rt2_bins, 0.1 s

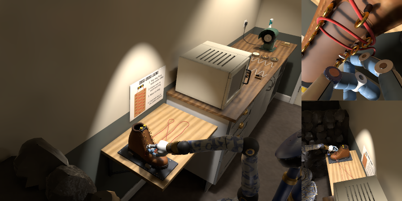R 647 79 937, 85 -8 -52, 1 99 -13, 14, tips 0 29 103, 5 3 146, -10 1 148. Base. Camera 121 1125 2038, 38 -75 -54, -87 -48 5

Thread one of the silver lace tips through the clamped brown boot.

0 127 128 128 127 129 128 255 128 128 128 134 129 131 126 130 129 128 128 128
